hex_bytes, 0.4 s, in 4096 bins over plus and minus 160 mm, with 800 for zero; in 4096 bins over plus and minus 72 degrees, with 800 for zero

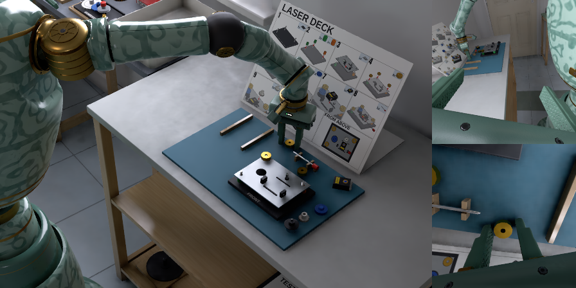R 187 1172 1367, 0 100 0, -90 0 43, 33. L -468 939 1586, 72 22 -66, -68 39 -62, 110. Base. Camera 1195, 0 65 76, 100 0 0

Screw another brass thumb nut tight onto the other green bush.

7F980180880D7FA7FFFF6800800800800800800000800800800
